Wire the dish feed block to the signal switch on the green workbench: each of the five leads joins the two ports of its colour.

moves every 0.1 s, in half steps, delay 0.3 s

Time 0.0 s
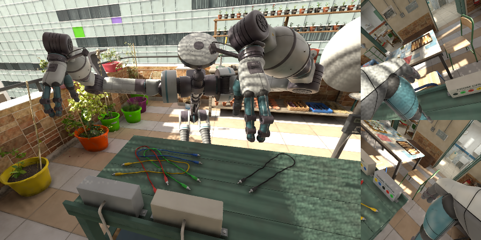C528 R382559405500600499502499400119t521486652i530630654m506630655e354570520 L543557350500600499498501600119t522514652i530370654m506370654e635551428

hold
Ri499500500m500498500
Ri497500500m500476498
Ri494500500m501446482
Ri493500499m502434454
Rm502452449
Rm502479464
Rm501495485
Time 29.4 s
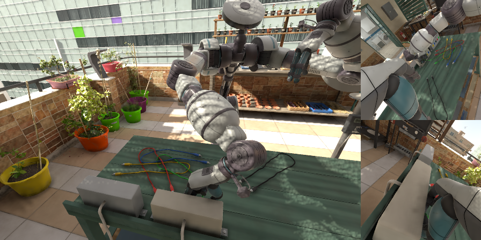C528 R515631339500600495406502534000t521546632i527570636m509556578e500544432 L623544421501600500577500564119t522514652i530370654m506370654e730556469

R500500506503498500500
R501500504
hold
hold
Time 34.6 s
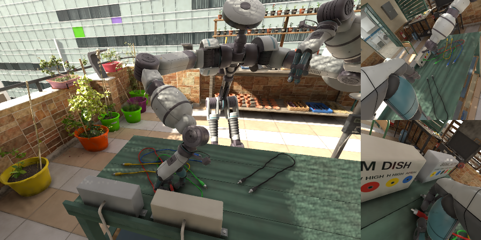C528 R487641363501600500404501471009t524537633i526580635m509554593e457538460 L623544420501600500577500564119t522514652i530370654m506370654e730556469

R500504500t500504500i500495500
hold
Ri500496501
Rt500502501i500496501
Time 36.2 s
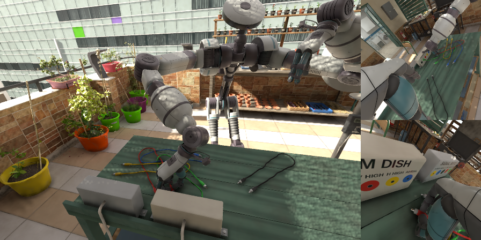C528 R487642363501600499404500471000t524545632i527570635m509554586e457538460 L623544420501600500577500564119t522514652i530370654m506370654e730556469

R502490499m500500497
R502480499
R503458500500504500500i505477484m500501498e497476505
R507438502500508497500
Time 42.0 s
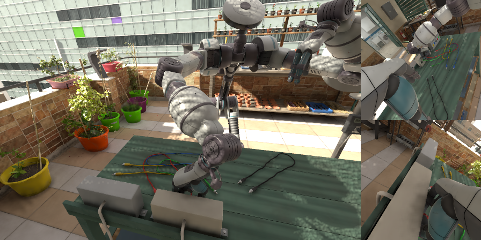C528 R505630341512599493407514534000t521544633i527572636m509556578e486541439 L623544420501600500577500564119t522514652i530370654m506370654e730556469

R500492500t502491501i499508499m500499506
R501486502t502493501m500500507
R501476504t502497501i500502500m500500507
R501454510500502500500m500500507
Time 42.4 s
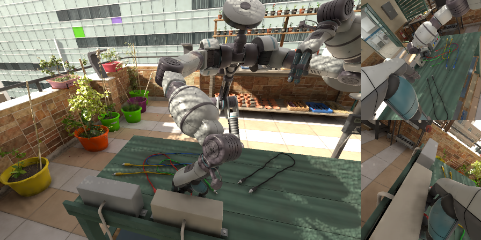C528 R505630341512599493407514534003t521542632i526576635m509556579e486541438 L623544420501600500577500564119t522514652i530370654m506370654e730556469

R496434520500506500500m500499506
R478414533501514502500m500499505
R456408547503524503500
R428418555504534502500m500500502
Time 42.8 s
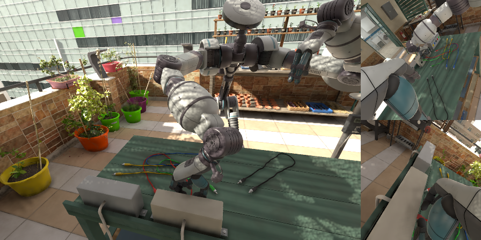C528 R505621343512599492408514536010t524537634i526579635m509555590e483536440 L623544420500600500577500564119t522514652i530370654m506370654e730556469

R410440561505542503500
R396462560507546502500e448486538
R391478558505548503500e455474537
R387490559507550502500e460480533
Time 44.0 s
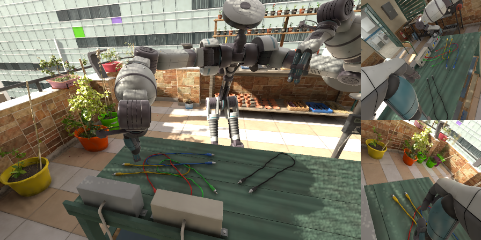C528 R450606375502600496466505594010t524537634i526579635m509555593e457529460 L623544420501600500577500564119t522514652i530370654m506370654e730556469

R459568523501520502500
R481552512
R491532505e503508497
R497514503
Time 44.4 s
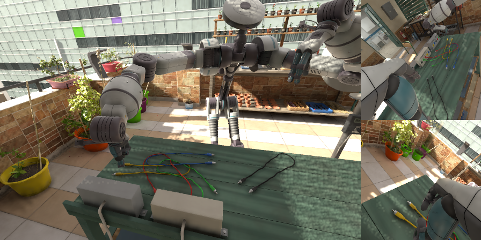C528 R435620383502600499488502599010t524537634i526579635m509555593e453538463 L623544420501600500577500564119t522514652i530370654m506370654e730556469

hold
hold
hold
hold
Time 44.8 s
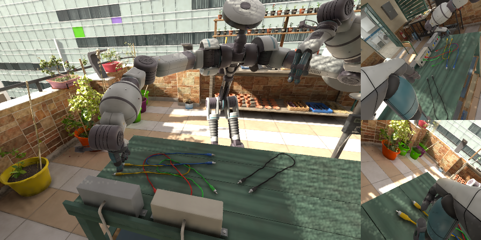C528 R433626384501600499491501600010t524537634i526579635m509555593e454541463 L623544420501600500577500564119t522514652i530370654m506370654e730556469

R492514499500504500500
R480528499500506500500
R469552501500510500500
R466564501500512500500
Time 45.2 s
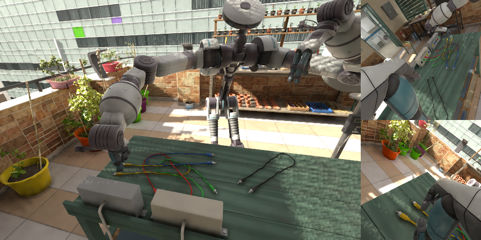C528 R432627384501600499492501600010t524537634i526579635m509555593e454541463 L623544420501600500577500564119t522514652i530370654m506370654e730556469

R477562501501510502500
R489546499
R499526498
R498514501498500501500
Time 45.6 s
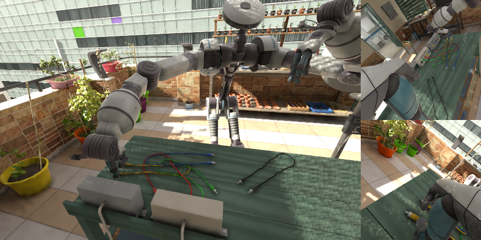C528 R427638385502600499499501600010t524537634i526579635m509555593e459550458 L623544420501600500577500564119t522514652i530370654m506370654e730556469

R500504500
R498502501
hold
hold
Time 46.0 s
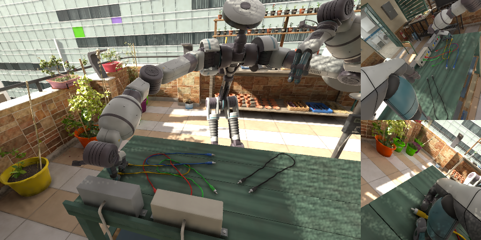C528 R426642384501600499499501600009t524537634i526579635m509555593e460552457 L623544420501600500577500564119t522514652i530370654m506370654e730556469

Rt501501500i500499501
Rt500505500i500495501
Ri500495500
Rt500504500i500495500
Rt501503500i501495500
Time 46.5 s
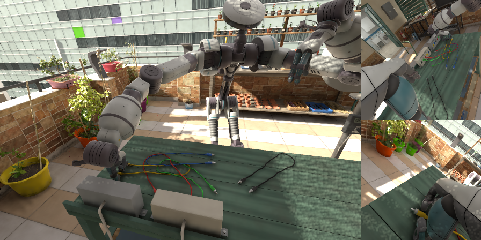C528 R426642385501600499499501600007t524538634i526578636m509555593e460552458 L623544420501600500577500564119t522514652i530370654m506370654e730556469

Rt500503500i500495500
Rt500500499i500499500
Rt501508495i502492495m500500498
Rt503517490i504484490m500499496
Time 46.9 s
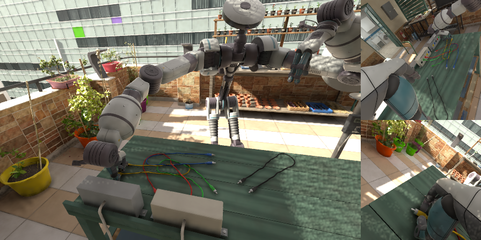C528 R426642385501600499499501600000t524542634i527572636m509555593e460552458 L623544420501600500577500564119t522514652i530370654m506370654e730556469

Rt504524486i505478485
Ri505479486m500500496
Rt503523488i505478486m500500496
Rm500500496
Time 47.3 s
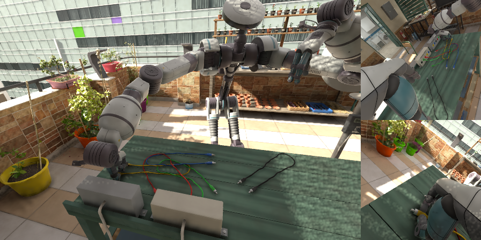C528 R426642384501600499499501600000t524545631i527570634m509554590e460552457 L623544420501600500577500564119t522514652i530370654m506370654e730556469

Rm500500496
Ri505477485m500500496
hold
Rt504522488m500500496
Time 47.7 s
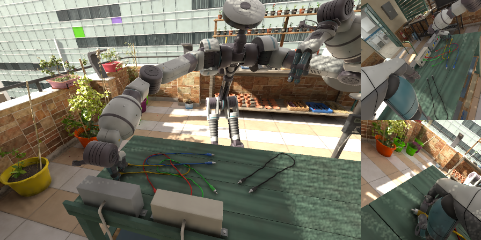C528 R426642384501600499499501600000t524546632i527570635m509554585e460552457 L623544420501600500577500564119t522514652i530370654m506370654e730556469

R500498500
R500494500
R500490500m500502498
R502480499
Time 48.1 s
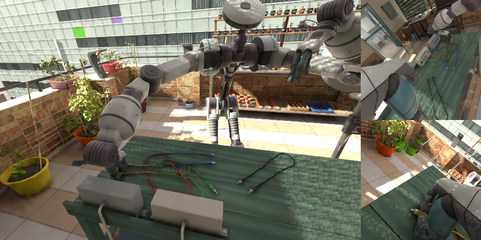C528 R426642384501600499499501600000t524545632i527570635m509554580e460552458 L623544420501600500577500564119t522514652i530370654m506370654e730556469

R503462500
R507438499500496500500
R511410498499488498500
R520390496497480500500
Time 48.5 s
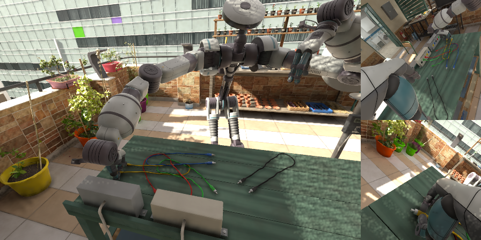C528 R427638384501600499499501600000t524545632i527570635m509556578e459549459 L623544420501600500577500564119t522514652i530370654m506370654e730556469

R533380495497472500500e470424532
R550384493497468500500
R567392489497464500500
R584410487499462498500
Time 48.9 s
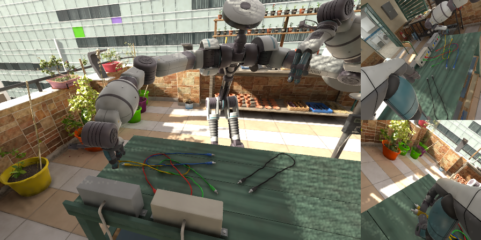C528 R430617384501600497487503599000t524545632i527570635m509556578e452537465 L623544420501600500577500564119t522514652i530370654m506370654e730556469

R600430484499460498500
R610450483499460498500
R619470481496458498500e514472488
R623488482496458498500
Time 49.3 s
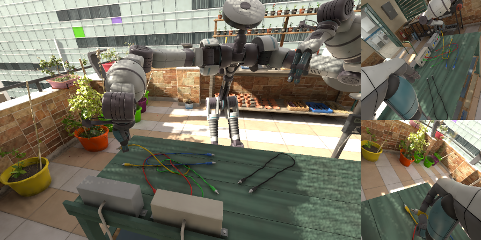C528 R444599382501600495464505593000t524545632i527570635m509556578e450528469 L623544420501600500577500564119t522514652i530370654m506370654e730556469

R625502481496458495500
R622516481496458495500
R619532478496458495500i505477483e530498468
R613550478497460497500e536502463
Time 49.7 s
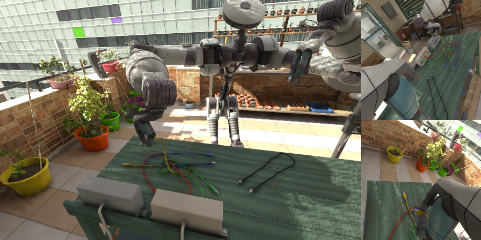C528 R468594378503600493439507579000t524545632i527570635m509556578e452522467 L623544420501600500577499564119t522514652i530370654m506370654e730556469

R602568474497462497500
R587584474499466496500
R565596474498470494500
R547596478496474495500
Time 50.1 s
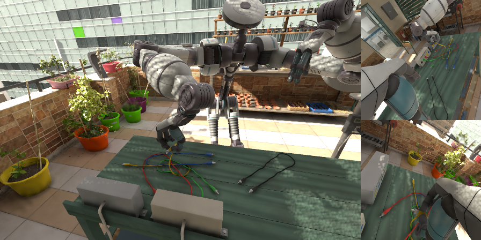C528 R494603373507599492417510555000t524545632i527570635m509556578e460523458 L623544420501600500577499564119t522514652i530370654m506370654e730556469

R528586483497480497500
R515564487497488497500e517524483
R506544492499494498500e509512492
R503526495497496500500
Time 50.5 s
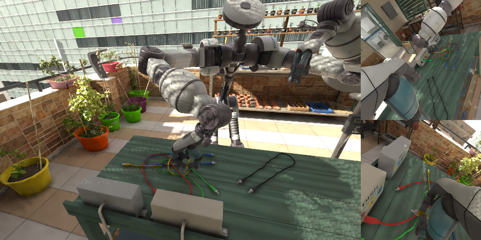C528 R505620369510599493409512540000t523545632i527570635m509556578e465529453 L623544420501600500577499564119t522514652i530370654m506370654e730556469

Rt505521489
hold
hold
hold
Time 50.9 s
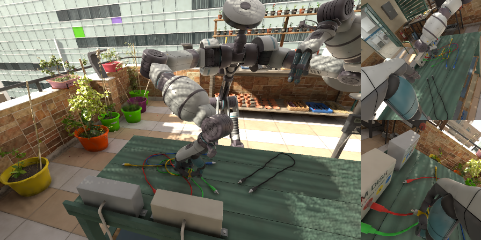C528 R507628367511599493407513535000t523545632i527570635m509556578e468533451 L623544420501600500577500564119t522514652i530370654m506370654e730556469

R499500498
R489502488
R478504472
R462508445502502499500
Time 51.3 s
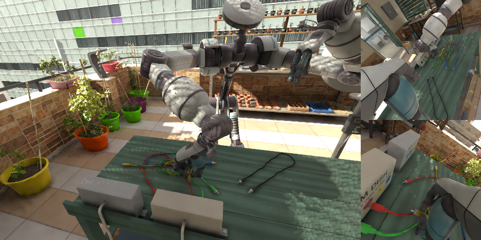C528 R507628367511599492407513535000t524545632i527570635m509556578e467533451 L623544420501600500577500564119t522514652i530370654m506370654e730556469

R454510426
R461512425
R476510439497500500500
R490504461
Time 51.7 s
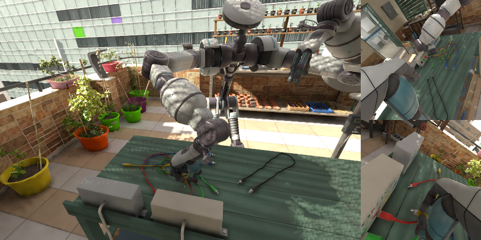C528 R500629358512599493408513536000t524545632i528570635m509556578e471535448 L623544420501600500577500564119t522514652i530370654m506370654e730556469

R496498480
R499498493
hold
hold
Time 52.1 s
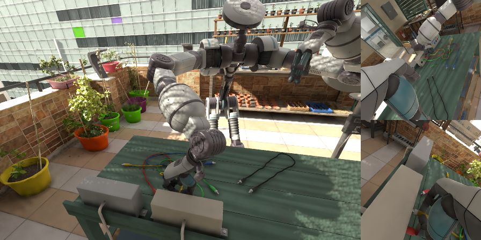C528 R497631349512599493408514536000t524545632i528570635m509556578e477537444 L623544420501600500577500564119t522514652i530370654m506370654e730556469

hold
hold
R499498493
R499498487
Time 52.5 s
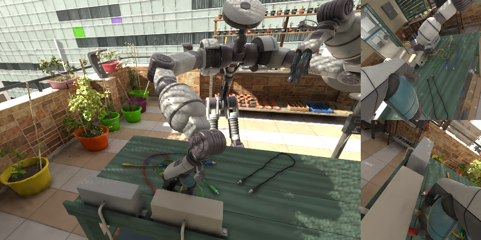C528 R497631348512599492408514536000t524545632i528570635m509556578e477537444 L623544420501600500577500564119t522514652i530370654m506370654e730556469

R500500484
R497500484
R495500483
R498500480
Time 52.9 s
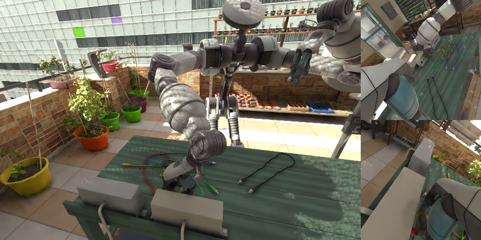C528 R497631347512599492408514536000t524545632i527570635m509556578e478538443 L623544420501600500577500564119t522514652i530370654m506370654e730556469

R500500476
R502500472
Rt505522487i505477485
hold
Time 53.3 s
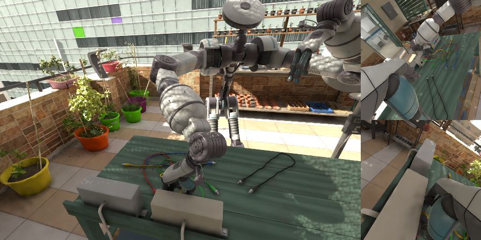C528 R496630345512599492408514536000t523546632i527571635m509556578e480539442 L623544421501600500577500564119t522514652i530370654m506370654e730556469

R500500484
hold
hold
R500500497
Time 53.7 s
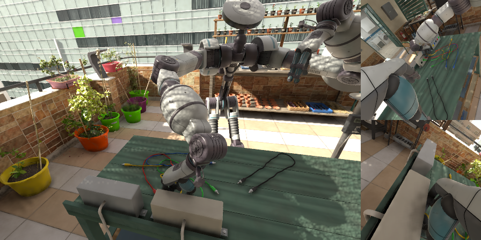C528 R496631343512599492408514536000t521547632i527571635m509556578e481539441 L623544421501600500577500564119t522514652i530370654m506370654e730556469

R501500507
R501500507
hold
hold
R501500502t504517491i504482489
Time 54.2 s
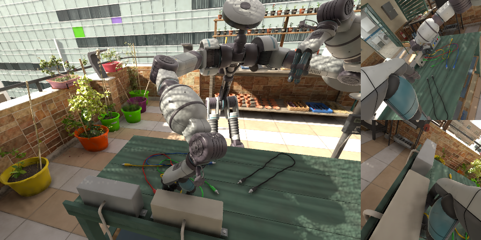C528 R496631344512599491408514536000t522546632i527571635m509556578e480539442 L623544420501600500577500564119t522514652i530370654m506370654e730556469

Rt501506497i501493497
R500500500t500499500i501500500
R500498500i500501500
R499498498
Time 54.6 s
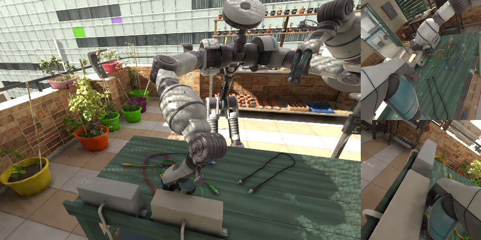C528 R496631344512599492408514536000t522546632i527571635m509556578e480539442 L623544420501600500577500564119t522514652i530370654m506370654e730556469

R499498498t500500499i499501499
R499496498t500497499i499503499
R500492500t501493500i499507499m500499504
R501484502i499507500m500498509
R502474506t502496501i500504500m500498509e494476505
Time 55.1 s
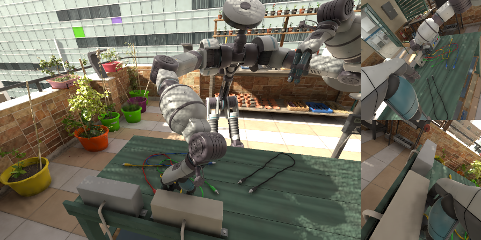C528 R496630344512599492408514536000t522544632i527573636m509556578e480539442 L623544420501600500577500564119t522514652i530370654m506370654e730556469

R502450511500496500500t501499501m500499509e484464512
R500428518501490502500m500500506
R490408528503474503500
R476404540504458505500m500501502
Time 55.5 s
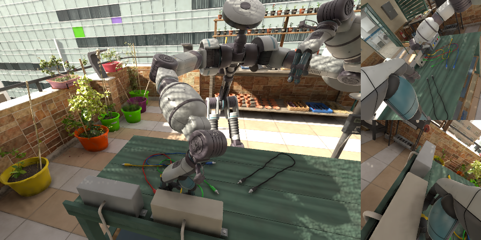C528 R496627344512599492408514536009t523538632i526580635m509554586e480537442 L623544420501600500577500564119t522514652i530370654m506370654e730556469

R452418548502446506500
R430448554502440506500
R416488556502436506500
R416520553501434507500e404504600
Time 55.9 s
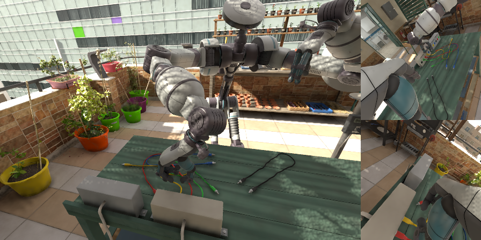C528 R493608351510599495402511515009t524537633i526580635m509554592e466524453 L623544420500600500577500564119t522514652i530370654m506370654e730556469

R426556546499438508500e421522588
R442578537498444507500e437532574
R463586525498454504500e454540557
R479580516498466501500e468550539
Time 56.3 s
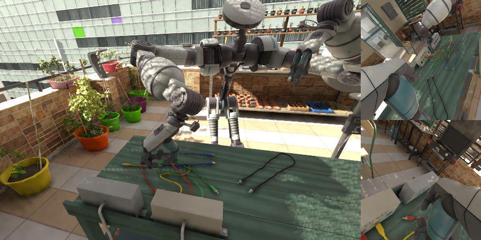C528 R477607362505600500405505471009t524537633i526580635m509555593e447524472 L623544420500600500577500564119t522514652i530370654m506370654e730556469

R491560508498482501500
R494540505
R498518501
hold
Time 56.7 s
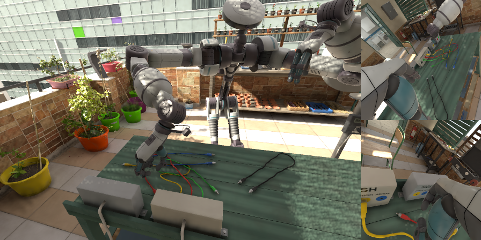C528 R470622366502600500417501444009t524537633i526580635m509555593e441532480 L623544420500600500577500564119t522514652i530370654m506370654e730556469

hold
R500502500
hold
hold
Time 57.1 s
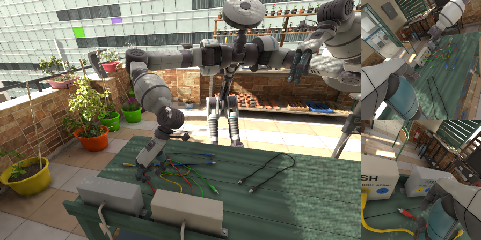C528 R469626367501600499418501443009t524537633i526580635m509555593e440533480 L623544420501600500577500564119t522514652i530370654m506370654e730556469

R501510489
R503524479500498500500
R505546469500496500500
R507560465498496501500
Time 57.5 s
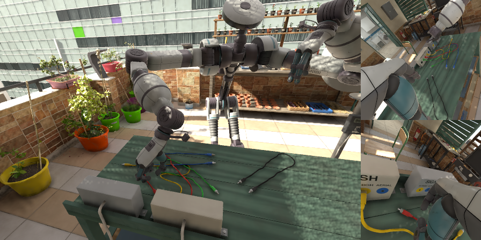C528 R469627366501600499417501444009t524537633i526580635m509555593e441533480 L623544420501600500577500564119t522514652i530370654m506370654e730556469

R503560473
R502546487
R499528498
R501514502
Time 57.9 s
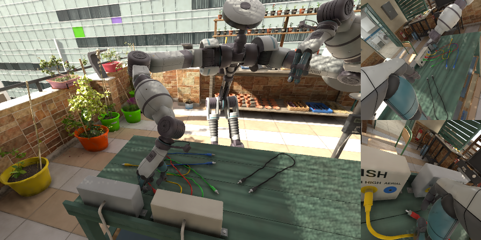C528 R470637360501600500419501442009t524537633i526580635m509555593e445537473 L623544420501600500577499564119t522514652i530370654m506370654e730556469

Rt501500500
hold
hold
R499502498t500503500i500497500
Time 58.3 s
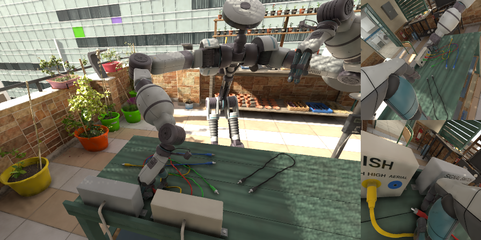C528 R470641360501600499419500442009t524537633i527580635m509555593e446539472 L623544420501600500577500564119t522514652i530370654m506370654e730556469

R499504498t500504500i500496500
R500504500t500504500i500496500
Ri500496501
Rt499503500i500496501
Ri500496501
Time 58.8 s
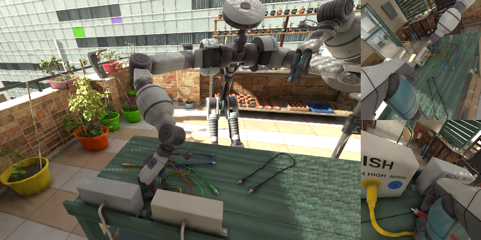C528 R470641359501600499419500442004t525541633i527576634m509555593e446539472 L623544420501600500577500564119t522514652i530370654m506370654e730556469

Rt500503500i501496501
Rt501503499i501497499
Rt502513493i503488493m500500497
Rt503523487i504479487m500499496
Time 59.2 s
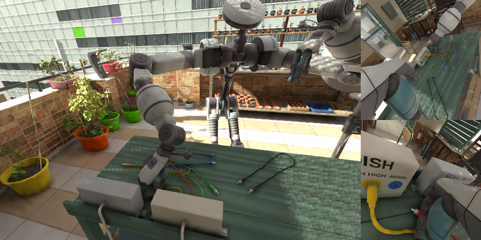C528 R470641359501600499419500442000t524542634i527572635m509555593e446539472 L623544420501600500577500564119t522514652i530370654m506370654e730556469

Rt503525485i504477485
Rt504524487m500500496
Rm500500496
Rm500500496
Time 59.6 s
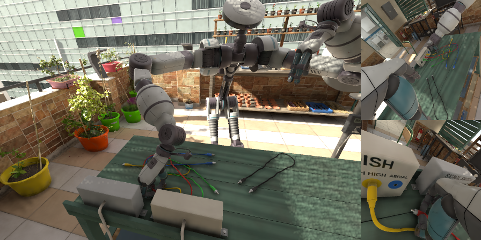C528 R470641359501600499419500442000t524545631i528570634m509554589e446539472 L623544420501600500577500564119t522514652i530370654m506370654e730556469

Rm500500496
R498500501
R498498501m500500496
R498490501
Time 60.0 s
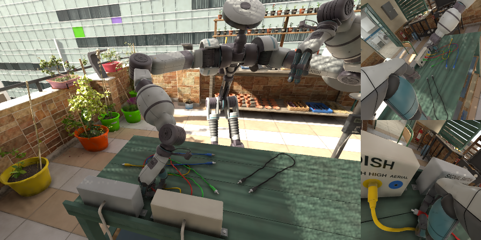C528 R470641359501600499419500442000t524546632i528570635m509554584e446539472 L623544420501600500577500564119t522514652i530370654m506370654e730556469

R498478501i505476485m500501497
R497456503500504500500e495478507
R495432504500510500500
R488408511499524498500
